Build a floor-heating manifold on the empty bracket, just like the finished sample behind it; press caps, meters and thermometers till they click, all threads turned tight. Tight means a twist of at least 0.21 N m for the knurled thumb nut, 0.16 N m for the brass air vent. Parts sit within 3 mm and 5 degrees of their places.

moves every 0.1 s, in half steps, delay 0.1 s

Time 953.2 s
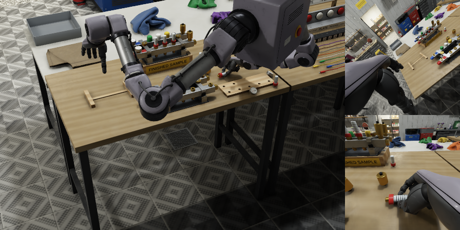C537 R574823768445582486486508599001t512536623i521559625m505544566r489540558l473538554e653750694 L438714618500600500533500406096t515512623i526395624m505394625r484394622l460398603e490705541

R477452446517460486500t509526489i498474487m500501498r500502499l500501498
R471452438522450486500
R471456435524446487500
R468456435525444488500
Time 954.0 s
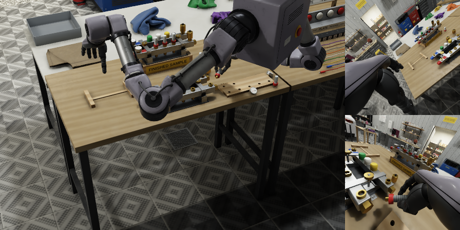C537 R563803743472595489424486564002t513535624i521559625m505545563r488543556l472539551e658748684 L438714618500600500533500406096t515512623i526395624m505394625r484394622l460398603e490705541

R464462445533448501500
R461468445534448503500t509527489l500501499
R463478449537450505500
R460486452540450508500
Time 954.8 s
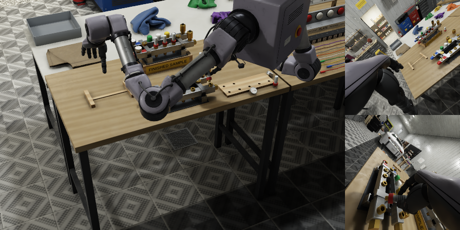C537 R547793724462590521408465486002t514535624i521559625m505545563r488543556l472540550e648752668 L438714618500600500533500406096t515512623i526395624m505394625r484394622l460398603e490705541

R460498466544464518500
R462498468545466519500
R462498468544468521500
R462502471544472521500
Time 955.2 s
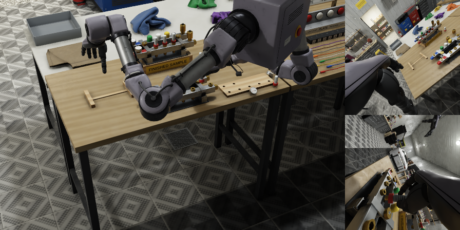C537 R538792717444574537420464451002t514535624i521559625m505545563r488543556l472540550e643752661 L438714618500600500533500406096t515512623i526395624m505394625r484394622l460398603e490705541

R466506475544474521500t509528488
R473514479536480518500
R481520487526486514500
R489520492517492508500
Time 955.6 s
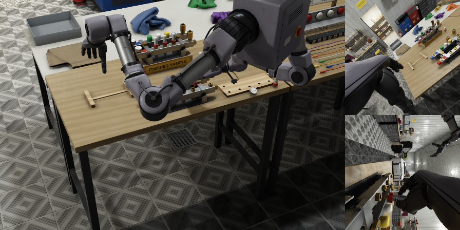C537 R531793712429554545434472430002t516534624i522559625m505545563r488543556l472540550e641752659 L438714618500600500533500406096t515512623i526395624m505394625r484394622l460398603e490705541

R494514497507496504500
R499508499
hold
hold
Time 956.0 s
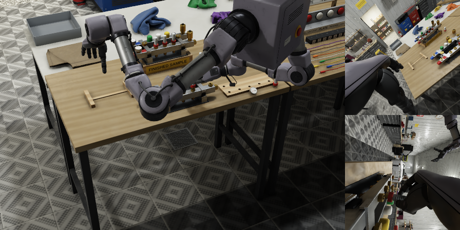C537 R530795712426549546437473427003t517534624i522559625m505545563r488543556l472540550e640753660 L438714618500600500533500406096t515512623i526395624m505394625r484394622l460398603e490705541

Rt505528488
hold
hold
hold
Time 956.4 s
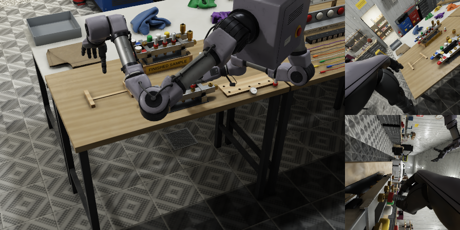C537 R530795712426549546437473427002t516534624i522559625m505545563r488543556l472540550e640753660 L438714618500600500533500406096t515512623i526395624m505394625r484394622l460398603e490705541

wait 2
R500500500506500500500
R500500500513500498500
R499500499516500498500
R499500499
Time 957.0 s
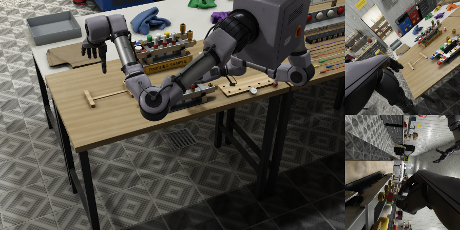C537 R530795712426547548437478425002t516534624i522559625m505545563r488543556l472540550e640753659 L438714618500600500533500406096t515512623i526395624m505394625r484394622l460398603e490705541

R500502500
R501504501
R500506500
R500510500
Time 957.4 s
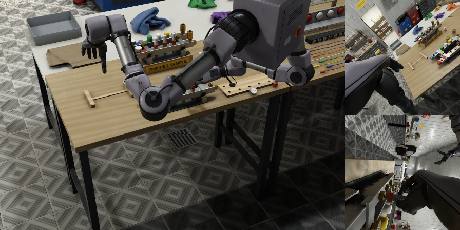C537 R530796712426546549437480425002t516534624i522559625m505545563r488543556l472540550e639752658 L438714618500600500533500406096t515512623i526395624m505394625r484394622l460398603e490705541

R500512500
R500512500
R500510500
R500510500
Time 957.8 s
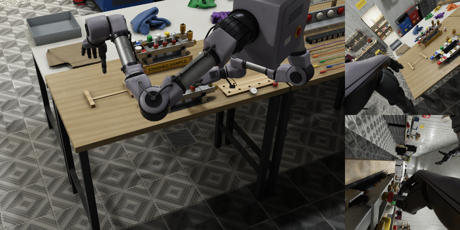C537 R530798712426546549437480425002t516534624i522559625m505545563r488543556l472540550e639753659 L438714618500600500533500406096t515512623i526395624m505394625r484394622l460398603e490705541

R500512500
R500516500
R500498500
hold
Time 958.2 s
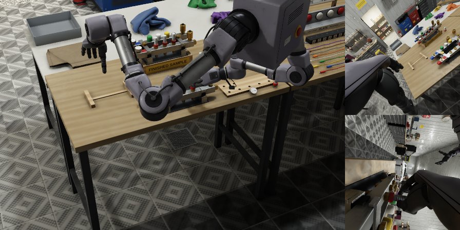C537 R529799712426546550437479425002t514535624i522559625m505545563r488543556l472540550e639753660 L438714618500600500533500406096t515512623i526395624m505394625r484394622l460398603e490705541

hold
R500500500
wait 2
R500498500
R500496500
hold
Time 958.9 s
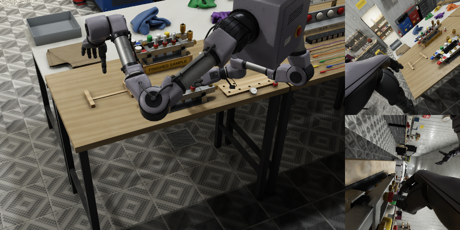C537 R530799712426546549437480425003t516534624i522559625m505545563r488543556l472540550e639753659 L438714618500600500533500406096t515512623i526395624m505394625r484394622l460398603e490705541

R500496500
hold
hold
Rt504528488i498474488
hold
hold
hold
R500500500
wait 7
Rt504527489i498475488
Rt502513496i499488496
Rt501500500i500500501
R500498500t500499500i500501500
R499498501
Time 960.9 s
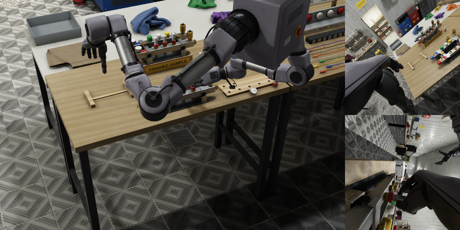C537 R530799712426546549437480425004t515533625i522560626m505545563r488543556l472540550e639753659 L438714618500600500533500406096t515512623i526395624m505394625r484394622l460398603e490705541

Rt500500499i500500499
Rt500499500i500501500
Rt500495500i501505500m500500501r500500501l500500501
Rt500493500i501507500m500499505r500499505l500499504
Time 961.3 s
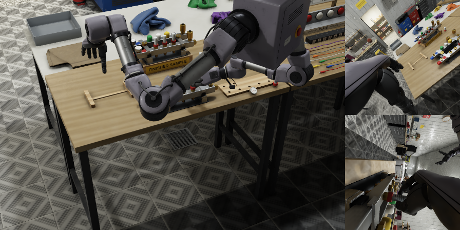C537 R530799712426546549437480425007t515531624i522562626m505545563r488543556l472540550e639753659 L438714618500600500533500406096t515512623i526395624m505394625r484394622l460398603e490705541

Rt500495500i501505500m500498507r500497506l501497505
Ri500501500m500499507r500498507l501498506
Rm500500506r500499505
Rl500500503
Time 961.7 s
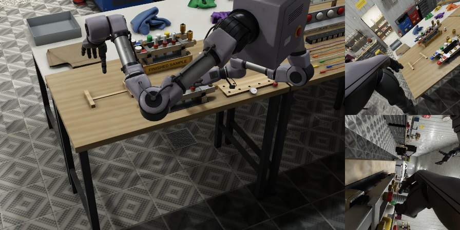C537 R530799712426546549437480425015t515526624i522567626m505543571r489540563l473538557e639753659 L438714618500600500533500406096t515512623i526395624m505394625r484394622l460398603e490705541

Rr500500502l500500502
Rt500501500
Rm500500501
hold
R500498500
R500494500
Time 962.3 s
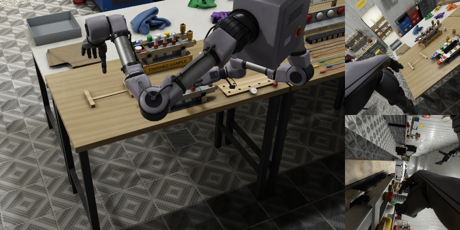C537 R530799712426546549437480425014t515526624i522567626m505543574r489540566l473538559e639753659 L438714618500600500533500406096t515512623i526395624m505394625r484394622l460398603e490705541

R500482500
R500466500
R500454500
R500448500
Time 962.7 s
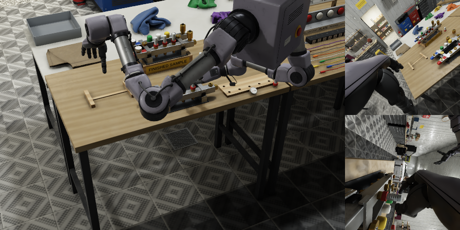C537 R530793712426546549437480425014t515526624i522567626m505543574r489540566l473538559e639752658 L438714618500600500533500406096t515512623i526395624m505394625r484394622l460398603e490705541

R500456500
R499470499
R499486499
hold
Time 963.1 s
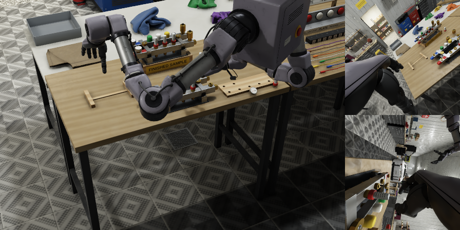C537 R530786712426546549437480425014t515526624i522567626m505543574r489540566l473538559e639751654 L438714618500600500533500406096t515512623i526395624m505394625r484394622l460398603e490705541

hold
hold
Rt500498500i500503500m500500501
Rt499490502i501513502m500502513
Rt499476502i502523502m500512534
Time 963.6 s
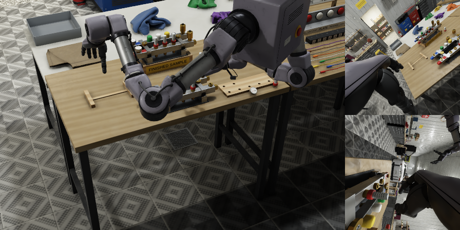C537 R530785712426546549437480425016t515525624i522569626m505543575r489540566l473538559e638751654 L438714618500600500533500406096t515512623i526395624m505394625r484394622l460398603e490705541

Rt500468499i503531499m500542546
Rt501473497m500554534
Ri501514497m500543514
Rt500493498m500525501
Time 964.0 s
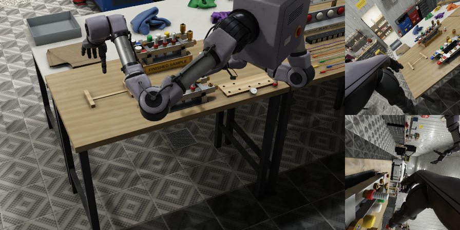C537 R530785712426546549437480425081t515494625i525600626m505581624r489540566l473538559e638751654 L438714618500600500533500406096t515512623i526395624m505394625r484394622l460398603e490705541

Rm500512500
Rm500506500
hold
Rt500503501i500499500
R500498503497500497500t500508502i500496501m500496500
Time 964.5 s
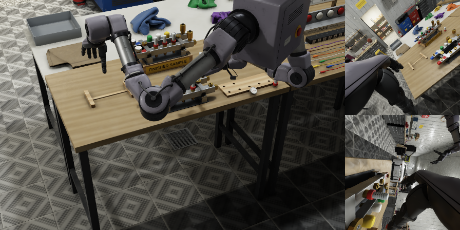C537 R530785712426546549437480425096t515488623i526604625m505606625r489540566l473538559e638751654 L438714618500600500533500406096t515512623i526395624m505394625r484394622l460398603e490705541

R500496506494502494500t500511501i499494500m500493500
R499492516483506489500t500512500i499494499m500490500
R496488527470512479500t500510500i499494499m500490500
R496484541462518471500t500510500i499493499m500489500
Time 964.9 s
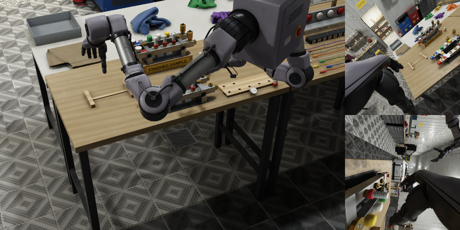C537 R530785713429552548435478427083t515499625i525595626m505599625r489540566l473538559e637752655 L438714618500600500533500406096t515512623i526395624m505394625r484394622l460398603e490705541

R496482550454522466500t500510500i499492500m500489500
R500482554453528465500t500511500i499490500m500489500
R503482559456532465500t500511500i499490500m500490500
R502482561460538466500t500510500i499489500m500490500
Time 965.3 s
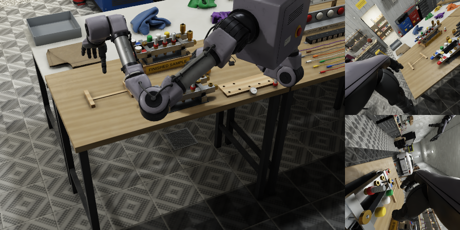C537 R530783721447576538422475443062t515510625i524587625m505587625r489540566l473538559e628756663 L438714618500600500533500406096t515512623i526395624m505394625r484394622l460398603e490705541

R505484566463542469500t500507500i499490500m500489500
R505486569466546472500t500502499i500498499m500497499
R508486572470548473500t501512497i499493499m500493498r500500498l500500498
R506486573474552475500t500501500i500498500m500498500r500499500l500500501
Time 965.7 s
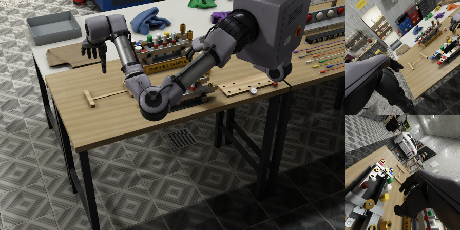C537 R532780736479595522404484478037t515522624i523573625m505573625r489540566l473538559e620758679 L438714618500600500533500406096t515512623i526395624m505394625r484394622l460398603e490705541

R506488576476554476500t500504500i500497500m500497500r500500499l500499500
R506488576479556479500t500513497i499493498m500493498r500501498l500500498
R508488581483558483500t499497501i500500501m500501501r500500501l500500501
R506490579489560486500i500502501l500500501
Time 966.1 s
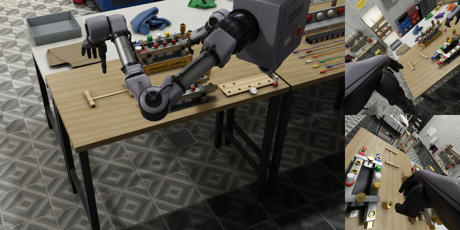C537 R535777751502600507402500518024t516530623i522569624m505568624r489540564l473537558e612757693 L438714618500600500533500406096t515512623i526395624m505394625r484394622l460398603e490705541

R508490578490560487500
R508490578493560490500m500501500
R508490581497560494500i500501500
R509492576501560496500
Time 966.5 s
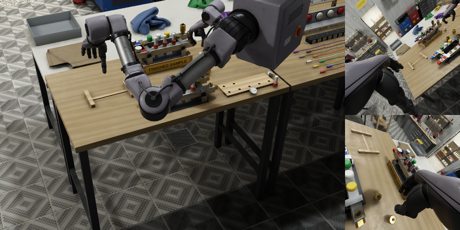C537 R537775765511599496416511553033t515523625i523570625m505571626r489540566l473537559e605754705 L438714618500600500533500406096t515512623i526395624m505394625r484394622l460398603e490705541

R509492576503560497500
R508492575506558500500
R511494575507556501500
R511502572507554504500
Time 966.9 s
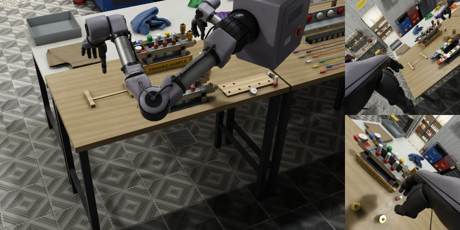C537 R539773784510599491452513587033t515523625i523571625m505571625r489540566l473537559e600750713 L438714618500600500533500406096t515512623i526395624m505394625r484394622l460398603e490705541

R511516569510554504500
R510540564511550506500
R509566556511544506500
R510578547511536506500
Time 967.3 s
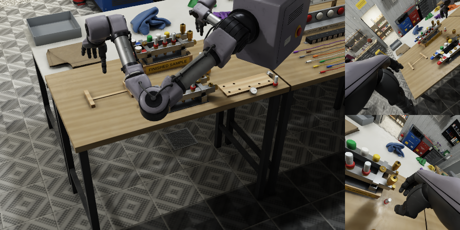C537 R541776799504600494488507599033t515523625i523571625m505571625r489540566l473537559e596746719 L438714618500600500533500406096t515512623i526395624m505394625r484394622l460398603e490705541

R507576532510526504500
R503558517506516503500
R499536507
R499518501
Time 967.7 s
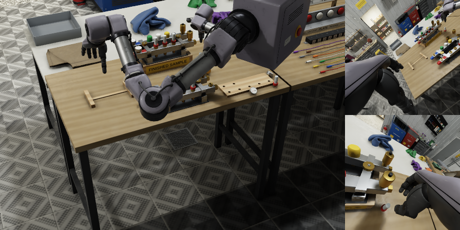C537 R543790807500600499509501600033t515523625i523571625m505571625r489540566l473537559e593745720 L438714618500600500533500406096t515512623i526395624m505394625r484394622l460398603e490705541

R501508499503500500500
hold
R499502499
hold
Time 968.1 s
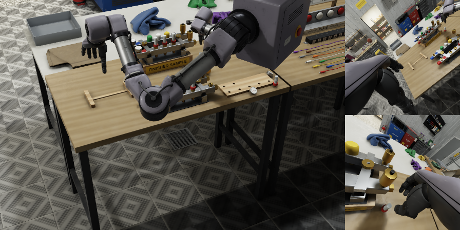C537 R543793807500600500510500600033t515523625i523571625m505571625r489540566l473537559e593745719 L438714618500600500533500406096t515512623i526395624m505394625r484394622l460398603e490705541

hold
hold
R500506500
R500514500
R499530499497500500500
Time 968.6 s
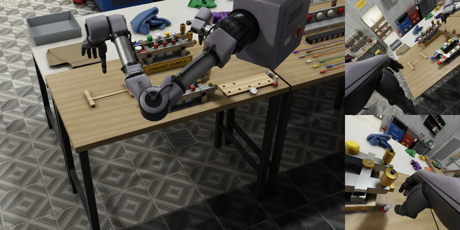C537 R542794807500600500510500600033t515523625i523571625m505571625r489540566l473537559e593745719 L438714618500600500533500406096t515512623i526395624m505394625r484394622l460398603e490705541

R499544499
R500554500
R501558499t500503500i500498500m500498500
R501558499i500499500m500499500
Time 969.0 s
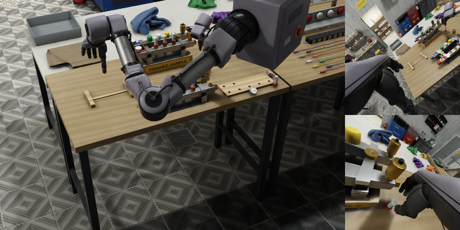C537 R542802807500600499510501600033t515523625i523571625m505571625r489540566l473537559e591745719 L438714618500600500533500406096t515512623i526395624m505394625r484394622l460398603e490705541

R499554499t501508498i500496499m500497499r500500499l500500499
R499542501t500502500i500498500m500499500r500501500l500500501
R500532500t500502500i500499500l500500501
R501520501t501507498i500497499m500497499r500500499l500500499
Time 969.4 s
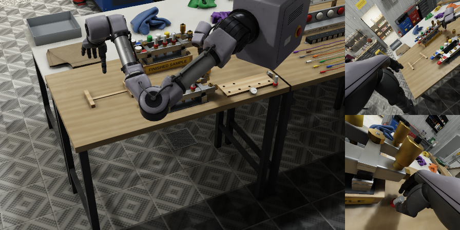C537 R542813807500600499509501600025t515529624i522568625m505568625r489540566l473537559e588743720 L438714618500600500533500406096t515512623i526395624m505394625r484394622l460398603e490705541

R500510500t500501500i500498500m500498500r500499500l500500499
Rt500502500i500497500m500496500
R501502499i500497501m500497501r500500501l500500501
Rt500502500i500496500m500496500
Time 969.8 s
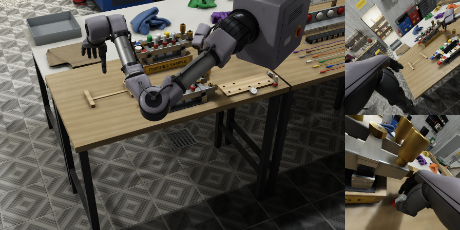C537 R542816807500600499510501600020t515531624i522565625m505565625r489539566l473537559e587742721 L438714618500600500533500406096t515512623i526395624m505394625r484394622l460398603e490705541

Rt500502500i500496500m500496500
Rt500503500i500495500m500495500
Ri500495500m500496500
Rt500498500i500495500m500495500
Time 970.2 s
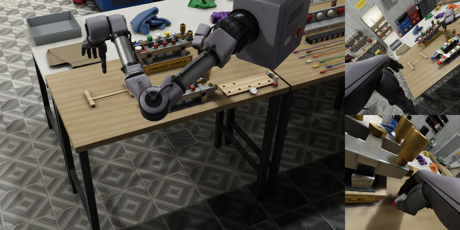C537 R542816807500600499510501600013t515533624i522560625m505560625r489540566l473537560e587742720 L438714618500600500533500406096t515512623i526395624m505394625r484394622l460398603e490705541

Rt500504499i500498499m500498499r500500499
R500500500t501513496i500496498m500496498r500500497l500500498
R500498500t502522493i499493497m500494496
R500490500t502521493i499491497m500492496r500500497l500500497
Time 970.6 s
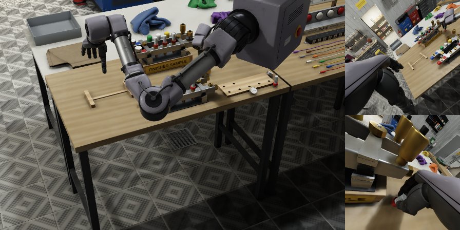C537 R542816807500600499510501600010t515534624i521559625m505559625r489540564l473537559e587742720 L438714618500600500533500406096t515512623i526395624m505394625r484394622l460398603e490705541

R500476500t502519493i499489496m500490495r500500497
R500460500r500500497l500500498
R499444501r500500497l500500498
R499432501r500500497l500500498
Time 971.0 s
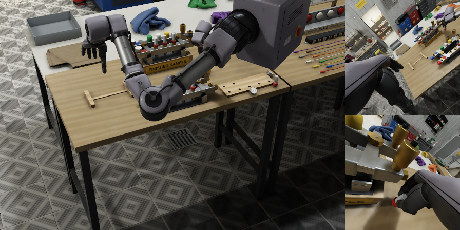C537 R542811807500600499510501600009t515536624i521559625m505559625r489540561l473537556e589744720 L438714618500600500533500406096t515512623i526395624m505394625r484394622l460398603e490705541

R500428500
R500428500r500501498l500501498
R500428500
R499426501
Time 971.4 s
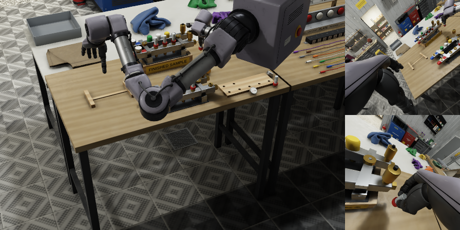C537 R542794807500600500510501600008t515536624i521559625m505559625r488541558l473538553e593745719 L438714618500600500533500406096t515512623i526395624m505394625r484394622l460398603e490705541

R500432500r500501499l500501498
R500442500
R500460500
R499478501r500501499l500501499
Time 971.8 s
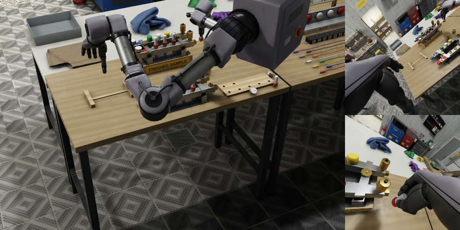C537 R542781807500600499509501600008t515536624i521559625m505559625r488542557l472539551e593745721 L438714618500600500533500406096t515512623i526395624m505394625r484394622l460398603e490705541

R500490500
hold
hold
hold
B498502500
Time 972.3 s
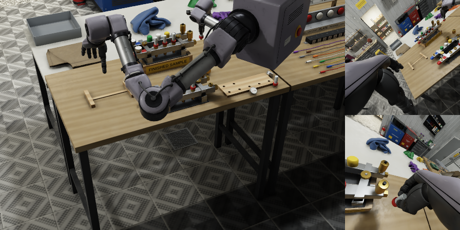C537 R542779807500600499510501600008t515536624i521559625m505559625r488543556l472540551e593744721 L438714618500600500533500406096t515512623i526395624m505394625r484394622l460398603e490705541

B492507500
B482514500
B473521500
B465528500
